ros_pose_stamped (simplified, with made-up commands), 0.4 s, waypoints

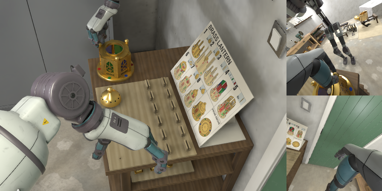R 491 -488 428, 0 -1 -100, 90 -44 0, 119, tips 21 -14 152, 30 130 154, 6 130 155. L 589 266 140, 1 -1 -100, 83 55 1, 3, tips 21 -41 152, 24 -74 155, 9 -55 79. Base. Camera 382 -878 1109, 22 62 -75, 95 -32 2
right_pose: {position: {x: 0.4914, y: -0.4881, z: 0.4283}, orientation: {x: 0.849, y: 0.528, z: -0.004, w: 0.003}}
right_gripper: {position: 0.1190}
right_thumb: {thumb_x: 0.0213, thumb_y: -0.0136, thumb_z: 0.1519}
right_index: {index_x: 0.0299, index_y: 0.1296, index_z: 0.1536}
right_middle: {middle_x: 0.0058, middle_y: 0.1303, middle_z: 0.1545}
left_pose: {position: {x: 0.5886, y: 0.2661, z: 0.1404}, orientation: {x: 0.474, y: 0.881, z: -0.002, w: 0.009}}
left_gripper: {position: 0.0025}
left_thumb: {thumb_x: 0.0215, thumb_y: -0.0414, thumb_z: 0.1524}
left_index: {index_x: 0.0238, index_y: -0.0737, index_z: 0.1552}
left_middle: {middle_x: 0.0090, middle_y: -0.0550, middle_z: 0.0787}
base: {forward: 0.0000, left: 0.0000, turn_left: 0.000}

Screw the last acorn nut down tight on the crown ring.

right_pose: {position: {x: 0.4915, y: -0.4879, z: 0.4283}, orientation: {x: 0.849, y: 0.528, z: -0.004, w: 0.002}}
right_thumb: {thumb_x: 0.0212, thumb_y: -0.0135, thumb_z: 0.1519}
right_middle: {middle_x: 0.0057, middle_y: 0.1302, middle_z: 0.1545}
left_pose: {position: {x: 0.5887, y: 0.2650, z: 0.1414}, orientation: {x: 0.795, y: 0.607, z: 0.002, w: 0.002}}
left_gripper: {position: 0.0000}
left_thumb: {thumb_x: 0.0221, thumb_y: -0.0534, thumb_z: 0.1489}
left_index: {index_x: 0.0259, index_y: -0.0596, index_z: 0.1506}
left_middle: {middle_x: 0.0090, middle_y: -0.0550, middle_z: 0.0786}
base: {forward: 0.0000, left: -0.0002, turn_left: 0.000}
